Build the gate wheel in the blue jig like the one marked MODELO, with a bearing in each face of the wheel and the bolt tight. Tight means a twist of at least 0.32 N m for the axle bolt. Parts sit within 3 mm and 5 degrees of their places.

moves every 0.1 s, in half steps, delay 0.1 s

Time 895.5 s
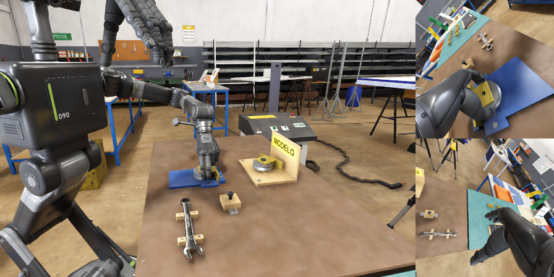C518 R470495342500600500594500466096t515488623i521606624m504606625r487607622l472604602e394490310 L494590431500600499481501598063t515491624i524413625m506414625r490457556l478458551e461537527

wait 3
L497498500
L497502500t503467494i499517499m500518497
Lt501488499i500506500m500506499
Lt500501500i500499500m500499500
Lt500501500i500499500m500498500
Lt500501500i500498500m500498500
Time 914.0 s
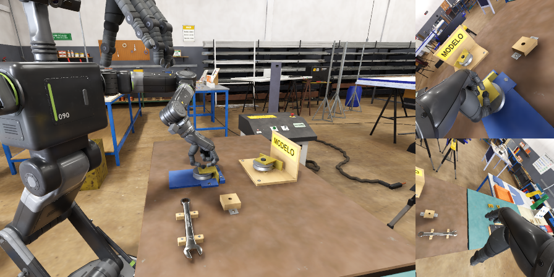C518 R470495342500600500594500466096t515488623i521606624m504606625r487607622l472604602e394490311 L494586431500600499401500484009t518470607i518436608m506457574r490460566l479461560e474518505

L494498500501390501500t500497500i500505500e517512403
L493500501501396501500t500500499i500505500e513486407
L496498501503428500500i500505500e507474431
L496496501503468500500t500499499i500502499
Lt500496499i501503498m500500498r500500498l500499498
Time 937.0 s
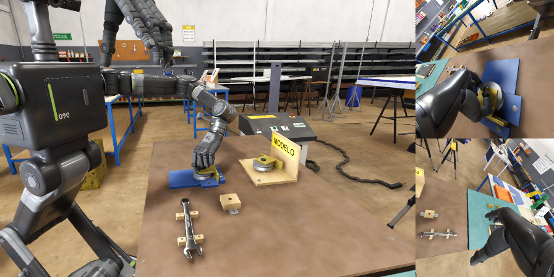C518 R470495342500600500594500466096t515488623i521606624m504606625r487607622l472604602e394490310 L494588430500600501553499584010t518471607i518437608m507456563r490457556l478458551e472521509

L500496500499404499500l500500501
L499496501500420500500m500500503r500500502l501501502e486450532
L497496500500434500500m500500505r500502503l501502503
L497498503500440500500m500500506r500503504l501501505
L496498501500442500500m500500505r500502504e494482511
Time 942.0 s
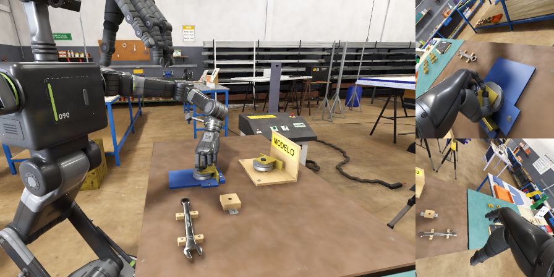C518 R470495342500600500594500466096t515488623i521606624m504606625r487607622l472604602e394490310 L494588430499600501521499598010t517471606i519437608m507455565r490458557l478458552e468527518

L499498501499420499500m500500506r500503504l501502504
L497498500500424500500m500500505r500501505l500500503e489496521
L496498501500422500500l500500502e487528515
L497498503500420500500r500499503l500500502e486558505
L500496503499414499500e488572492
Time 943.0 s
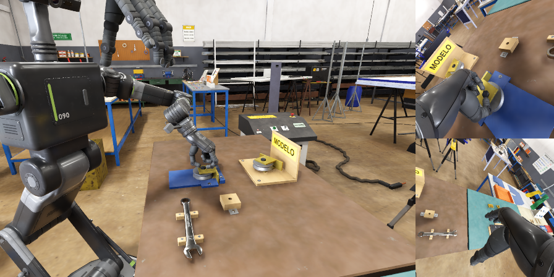C518 R470495342500600500594500466096t515488623i521606624m504606625r487607622l472604602e394490311 L494588431500600499402500519010t517471606i518436608m507456574r490460566l478461559e465540518

L496498501503408500500t501496500i501505500
L496500501503446500500t501501499
L497500503503500500500t502498497i501503498e503494494
L497500503503552500500t501493496i501507496m500500497r500500497l501500498e497476547
L499500501501586501500t501489495i502511494
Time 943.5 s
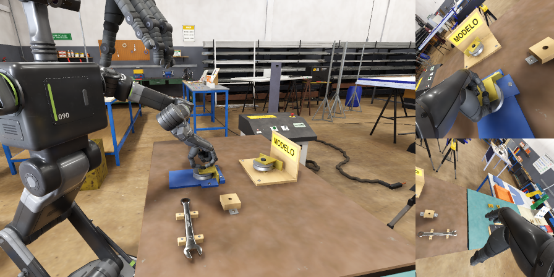C518 R470495342500600500594500466096t515488623i521606624m504606625r487607622l472604602e394490311 L494587431501600499403500475005t518468606i519440607m507456574r490460565l478461559e467547503

L500500503501598501500m500500497r500500497l501500497
L500500503500600500500t501489495i502512494m500500497r500500497e478464583
L500500500500602500500m500500497l500500498
L500500500499602501500m500500497r500500497l500500498
L500502500499600501500m500500497r500500497l500499498
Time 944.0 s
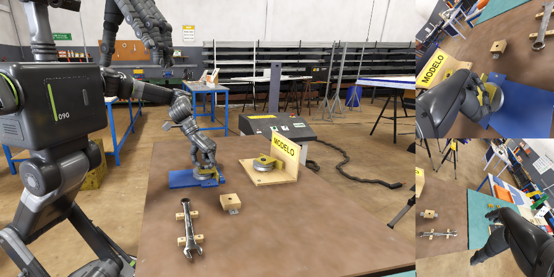C518 R470495342500600500594500466096t515488623i521606624m504606625r487607622l472604602e394490311 L494587431500600501423499563005t518468606i518440608m507456568r491460560l479461555e463537524

L500502500499594501500e499460520
L500500500499590499500m500500497r500499498l500499498
L500500500499582499500
L500500500497554500500
L499500499499524501500t500491495i502510495m500499499l500499499
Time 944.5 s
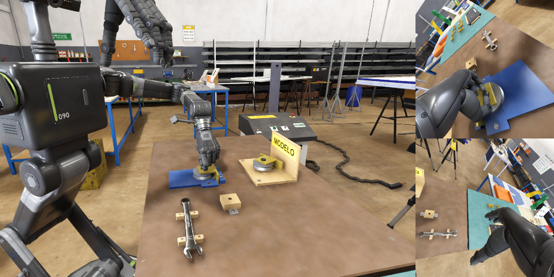C518 R470495342500600500594500466096t515488623i521606624m504606625r487607622l472604602e394490311 L495587430500600500480500598005t519468607i518440608m507456564r491459558l479459552e463531526

Lt499496498i501504498m500499500l500500499
L497500500t498500500i500500499m500500501l500500501
Lt498501500i500499500
Lt499502500i500498500l500500501
Lt500503500i500497500
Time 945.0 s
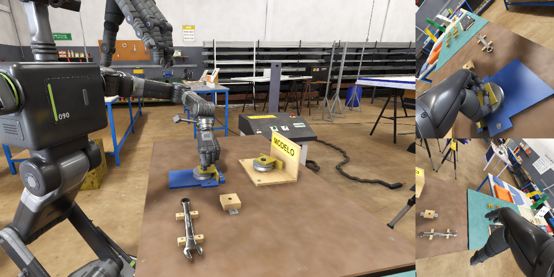C518 R470495342500600500594500466096t515488623i521606624m504606625r487607622l472604602e394490311 L495587430500600500484500599006t519469607i518439608m507456565r491459557l478459553e463531526

Lt500502500r500500501
Lt499500500m500501504r500500503l501502503
Lm500500506r500501503
L499488501m500500506l500500502
L499476501m500500505r499499504l500500502
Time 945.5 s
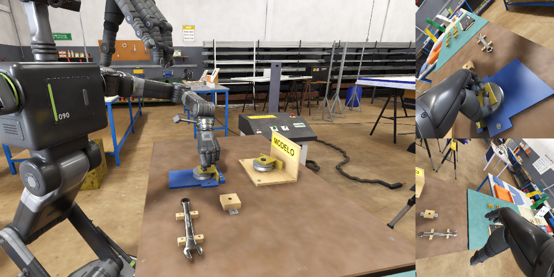C518 R470495342500600500594500466096t515488623i521606624m504606625r487607622l472604602e394490311 L494587430499600500485500599009t518470607i518436608m507456570r491460560l479461555e463531526

L499466501r499499504l500501503
L497462500
L500472500m500500501r500500502l500500502
Lr500500502
L499498501
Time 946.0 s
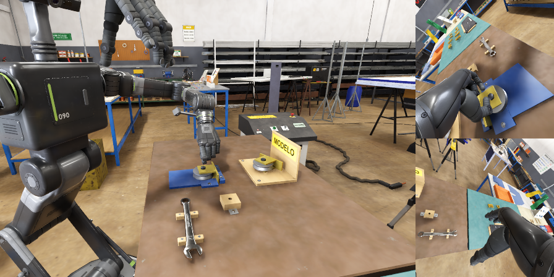C518 R470495342500600500594500466096t515488623i521606624m504606625r487607622l472604602e394490311 L495581430500600500485500599009t518470607i518436608m507457574r490459565l478461559e464529526

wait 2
Lt500501501i499498502m500500501
Lt500506508i499491510m499499510
Lt500520516i500476517m498490531
Lt499532516i504466514m499462546
Lt500534508i504472506m500447539
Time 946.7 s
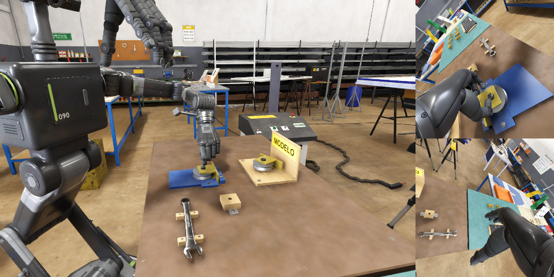C518 R470495342500600500594500466096t515488623i521606624m504606625r487607622l472604602e394490311 L494581430499600500485500599022t518478616i517425619m506456587r490459566l478461559e464529526

Lt498522501i506487500m502454520
Lt498510498i504494498m501470503
Lm501486499
hold
hold
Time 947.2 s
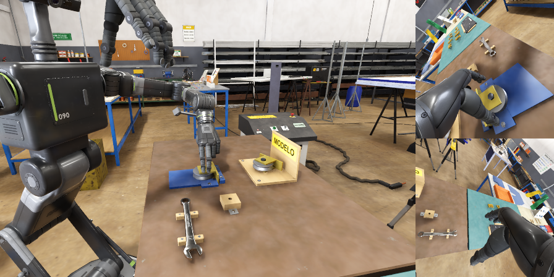C518 R470495342500600500594500466096t515488623i521606624m504606625r487607622l472604602e394490311 L494581430499600500485500599096t516511623i523398626m506396626r490459566l478461559e464529526

L496488487500492500500t500491501i500502500m500505500
L495480474500482500500t500486501i500508500m500511500
L493484460500472497500t500486501i500508500m500511500
L492494450500468497500t499488500m500511500e518498467
L491500443499464499500t499488500i500507499m500512500e522500456
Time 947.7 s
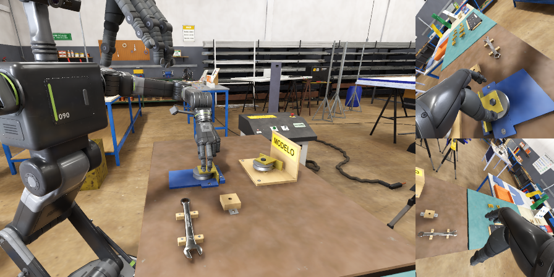C518 R470495342500600500594500466096t515488623i521606624m504606625r487607622l472604602e394490311 L494578426500600500474500596079t516499625i523407627m506403626r490459566l478461559e465528524

L491500443499462499500t500487500i500508499m500512500
L491500443499462499500t500488500i500509500m500512500
L491500446499462499500t500490500i500511500m500512500
L493500444499462499500t500492500i500512500m500512500
L491500446499462499500t500498500i500512500m500506500
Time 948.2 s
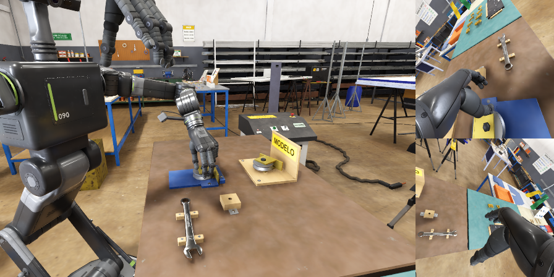C518 R470495342500600500594500466096t515488623i521606624m504606625r487607622l472604602e394490310 L492579412501600499445501583046t515481625i523419626m506422626r490459566l478461559e470530511

L491500443499462499500t500498500i500506500m500505500
L491500443500462497500t500496499i500502499m500503499
L493500444500462497500t502481495i499508498m500511497r500500498l501500498e511506417
L491500446499462499500t500497499i500503499m500502499r500501500l501500500
L491500446499462499500t501489497i500508499m500506498r500500498l501500499
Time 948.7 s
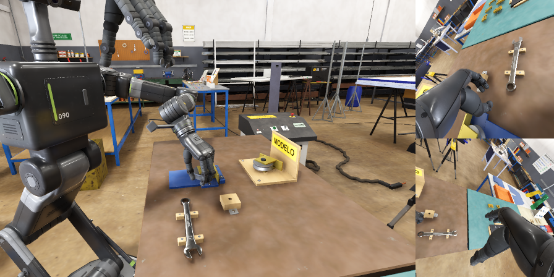C518 R470495342500600500594500466096t515488623i521606624m504606625r487607622l472604602e394490310 L491580397502600499420502561025t515472623i523431625m506433624r490459566l478461559e474533492

L491500446500462500500t499509502i501497501m500495501r500500501l500500501
L491500446500462500500l500500501
L494500446500462497500m500495502
L491500446500462497500t500504501
L492500447499462499500i500499500e477498410
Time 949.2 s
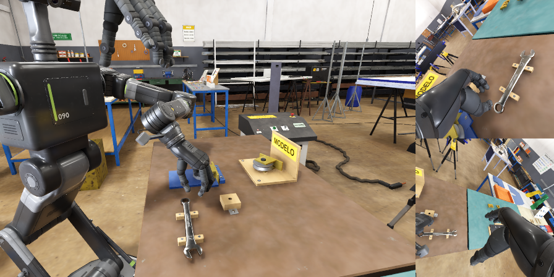C518 R470495342500600500594500466096t515488623i521606624m504606625r487607622l472604602e394490310 L489580381503600500404503528029t515475624i524432625m506431625r490460566l479461559e471536466

L491500446499462499500e473494411
L492500447500464497500e470484411
L491500446500464497500e464478408
L494500449499464499500e459480410
L495510459499470499500
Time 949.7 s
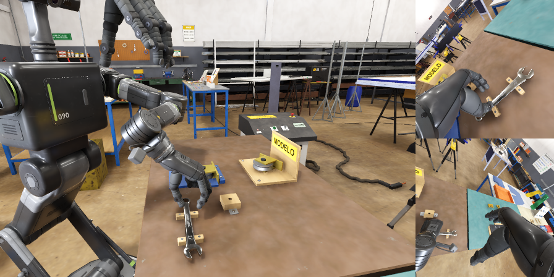C518 R470495342500600500594500466096t515488623i521606624m504606625r487607622l472604602e394490311 L487581367504600501400504495030t515476624i524431625m506431625r490460566l479461559e463532443

L494520473499478499500
L496516487
L499504499499496499500
L500498503
hold
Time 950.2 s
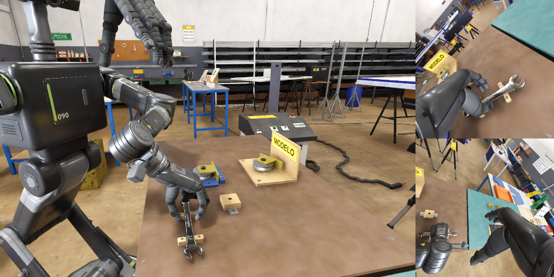C518 R470495342500600500594500466096t515488623i521606624m504606625r487607622l472604602e394490311 L487584362504600501402504482030t515476624i524431625m506431625r490460566l479461559e458533437

hold
L499518501
L499536501
L498542504
L498532504
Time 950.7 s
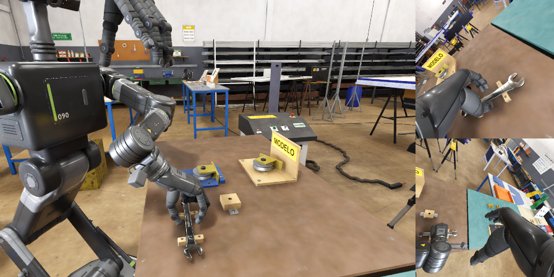C518 R470495342500600500594500466096t515488623i521606624m504606625r487607622l472604602e394490311 L487588362504600501402505482030t515476624i524431625m506431625r490460566l479461559e457535436

L498518504
L499506501
hold
hold
hold
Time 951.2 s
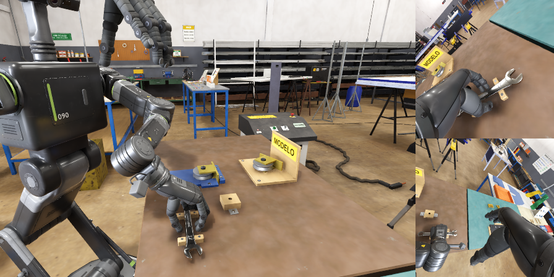C518 R470495342500600500594500466096t515488623i521606624m504606625r487607622l472604602e394490311 L486592362504600500402504482030t514475624i524431625m506431625r490460566l479461559e456538436

L500494503
L500488503
hold
L497492503
hold
hold
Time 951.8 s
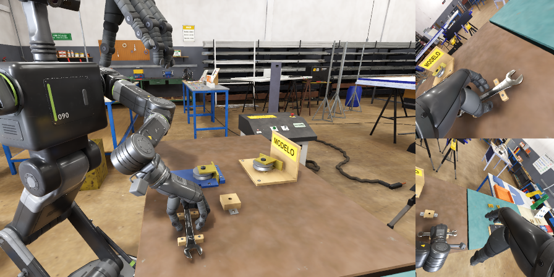C518 R470495342500600500594500466096t515488623i521606624m504606625r487607622l472604602e394490311 L487591362504600501402504482030t515476624i524431625m506431625r490460566l479461559e457537436

L500496503
hold
hold
L500496503
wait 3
Lt500495500i500504500m500505500
hold
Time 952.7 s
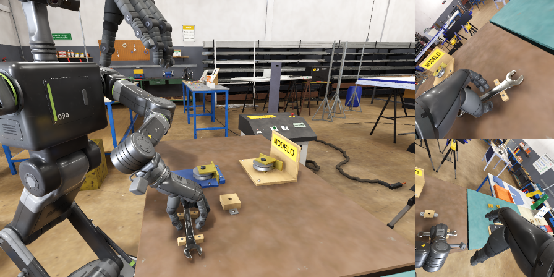C518 R470495342500600500594500466096t515488623i521606624m504606625r487607622l472604602e394490311 L487590362505600501402505482030t515476624i524431625m506431625r490460566l479461559e457537436

Lt500495500i500505500m500505500
Lt500496500i500505500m500506500
Lt500496500i500505500m500505500
Lt500501500i500505500m500506500
Li500505500m500501500
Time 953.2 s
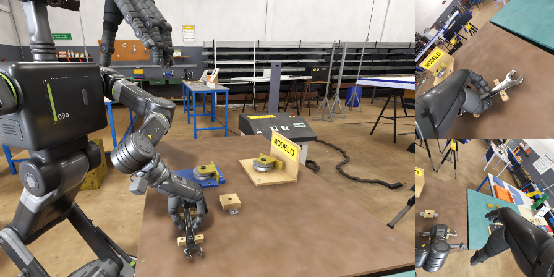C518 R470495342500600500594500466096t515488623i521606624m504606625r487607622l472604602e394490311 L487591362505600501402505482016t515470625i524439625m507439626r490460566l479461559e457537437

Lt500495499i500501500m500503499
Lt501485496i499503498m499505497r500500498l500500498
Lt502477493i498506497m499509496r500500497l501500497
Lt502478492i498509497m499510495
Lt502479493i498510497m500511495r500500497l501499497
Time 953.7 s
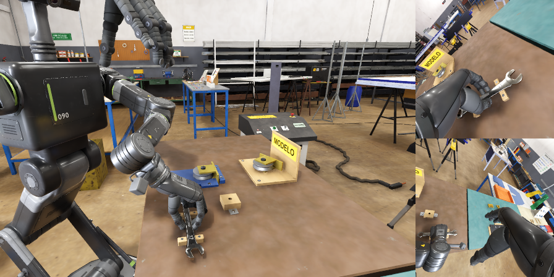C518 R470495342500600500594500466096t515488623i521606624m504606625r487607622l472604602e394490311 L487591362505600501402505482013t515468624i523440625m506440626r490460564l479461557e457537437

Lr500500497
Ll500500498
Lr500500497l500500498
L498492504
L498472510r500499497l500499498
L498450518500498500500
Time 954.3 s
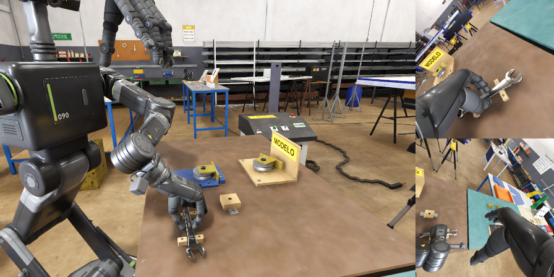C518 R470495342500600500594500466096t515488623i521606624m504606625r487607622l472604602e394490311 L487590362505600501402505482013t515468624i523440625m507440625r490460559l479460553e457537437

L494452546500494500500e534468534
L488470576500490500500t501480493r500499498l500499499e544472557
L486486600501486501500e545488573
L485492606501486501500e541492577
L485494606501484501500r499499499e539472575
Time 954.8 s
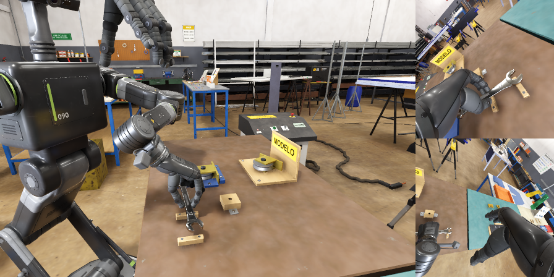C518 R470495342500600500594500466096t515488623i521606624m504606625r487607622l472604602e394490311 L485582375505600501403505476013t515468624i523440625m507440625r490458556l478459551e465532448

L484494607500484500500e538450574
L484494607501484501500e531436569
L484494607501486501500e525430569
L485492606501484501500e518426565
L484494607501484501500e512424560
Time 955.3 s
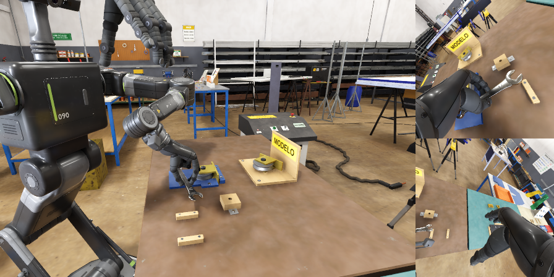C518 R470495342500600500594500466096t515488623i521606624m504606625r487607622l472604602e394490310 L481581401505600501407505464013t515468624i523440625m507440625r490457556l478459551e474520467

L485494608501484501500e506436563
L485494608501484501500e504462572
L485494608501484501500e502484582
L484496607501484501500e499496588
L485492606501486501500e493494590
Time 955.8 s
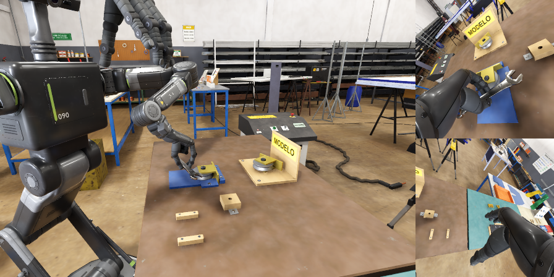C518 R470495342500600500594500466096t515488623i521606624m504606625r487607622l472604602e394490310 L478581428504600502413504451013t515468624i523440625m507440625r489457556l478459551e476508485

L484496601501486501500e489496589
L488508584500488500500e487504569
L490516560500490500500
L494514532
L497502511
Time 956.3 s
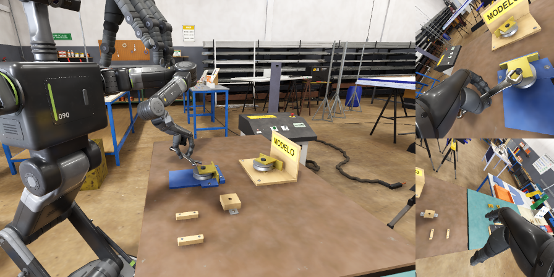C518 R470495342500600500594500466096t515488623i521606624m504606625r487607622l472604602e394490310 L475582450504600502419504442013t515468624i523440625m507440625r489457556l478459551e474508504

hold
L497498500
hold
hold
hold
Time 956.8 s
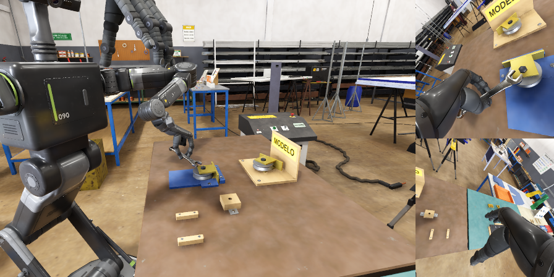C518 R470495342500600500594500466096t515488623i521606624m504606625r487607622l472604602e394490311 L475582451503600502419504442013t515468624i523440625m507440625r489457556l478459551e474509505

L499498501
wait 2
L499506499502498496500
L500512494502498493500
L506512492502498493500
L512504489
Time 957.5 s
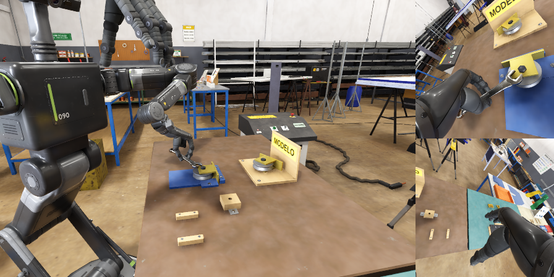C518 R470495342500600500594500466096t515488623i521606624m504606625r487607622l472604602e394490311 L475584451506600503420507441013t515468624i523440625m507440625r489457556l478459551e474510503

L515500489
L513498488499500499500
L513498488
L515496489
L509496495
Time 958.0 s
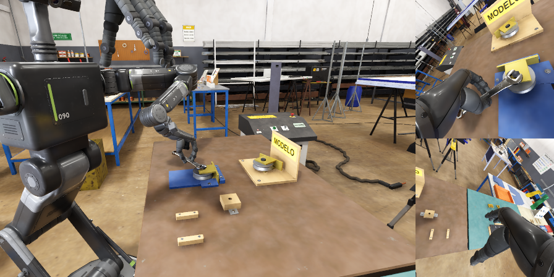C518 R470495342500600500594500466096t515488623i521606624m504606625r487607622l472604602e394490311 L479585447508600503420508440013t515468624i523440625m507440625r489457556l478459551e475511501

hold
hold
L508498506500508500500
L516498512500516500500
L519496515500522500500
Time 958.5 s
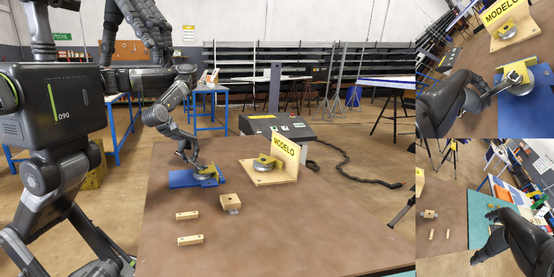C518 R470495342500600500594500466096t515488623i521606624m504606625r487607622l472604602e394490311 L481585448507600503417508445013t514468624i523440625m507440625r489457556l478459551e474510503

L519496512499524499500e490482534
L519496512499526499500
L521496511499526499500
L522496509500526500500i500508497r500499500
L521498508500526500500
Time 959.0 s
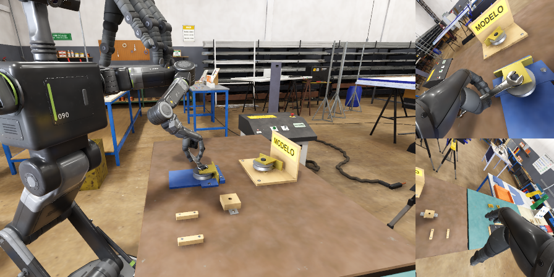C518 R470495342500600500594500466096t515488623i521606624m504606625r487607622l472604602e394490310 L485585450508600501408507462013t514469624i523441625m507441625r489457556l478459551e472507510

L522498507499524499500
L521496505500522497500
L520496504500518497500i499505498m499508496
L515496502500514497500
hold
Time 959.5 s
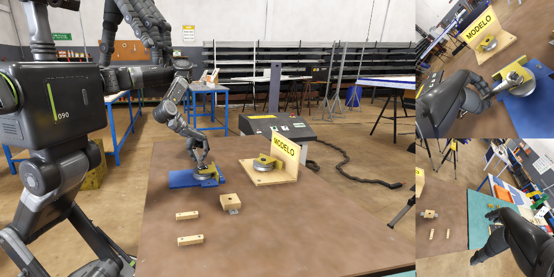C518 R470495342500600500594500466096t515488623i521606624m504606625r487607622l472604602e394490310 L489585452508600500402508480013t514470625i524442625m507442625r490457556l478459551e469506518

hold
L506496500
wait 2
L501496499500498500500
L496496498500496500500
L492498497499494499500
L489498500499494499500t502477492i499506498
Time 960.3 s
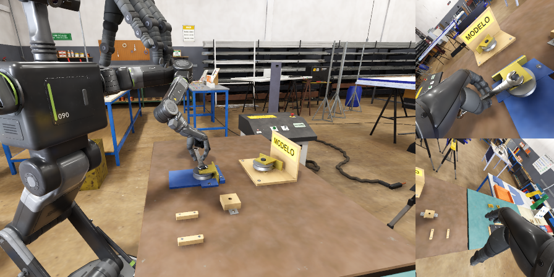C518 R470495342500600500594500466096t515488623i521606624m504606625r487607622l472604602e394490310 L489585452508600500402508480013t514469624i524441625m507441625r490457556l478459551e469506518

L485496511e499496501
L481494523t502479492i498508497m499511495
L479488530
L480480526
L487474498
